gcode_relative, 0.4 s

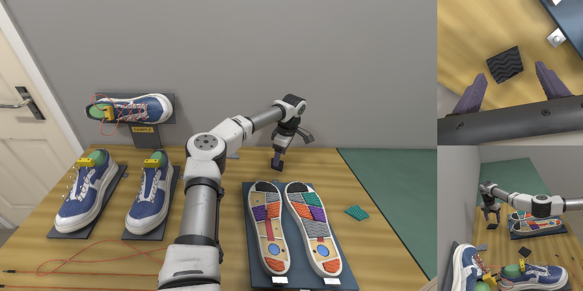R 681 -490 855, 0 0 -100, -54 84 0, 73. Base. Camera 249 -35 1372, 72 -32 -62, -40 -91 0

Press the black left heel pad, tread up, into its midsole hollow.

G91 G1 X9.1 Y-2.9 Z-17.4 A0.2 B0.4 C2.4 S73.1
